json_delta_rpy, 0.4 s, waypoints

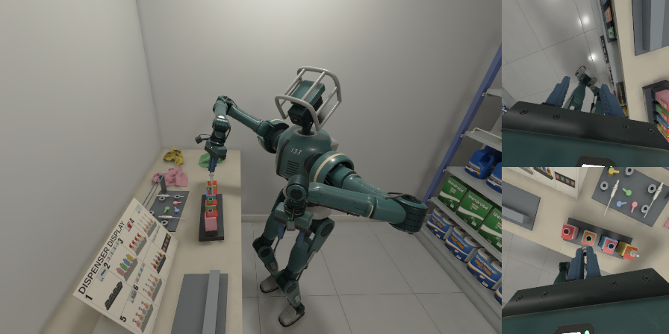R 435 -133 328, 26 4 -96, 18 -98 1, 7. L 327 335 283, -1 1 -100, 54 -84 -1, 56. Base. Camera 726 766 883, -42 -76 -50, -88 46 4

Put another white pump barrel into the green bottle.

{"right": {"position": {"x": 10.8, "y": -4.5, "z": -81.1}, "rotation": {"roll": 0.3, "pitch": 0.1, "yaw": 0.0}, "grip": 0.00}, "left": {"position": {"x": 0.4, "y": -0.5, "z": -0.1}}, "base": {"forward": -0.2, "left": -0.1, "turn_left": 0.0}}
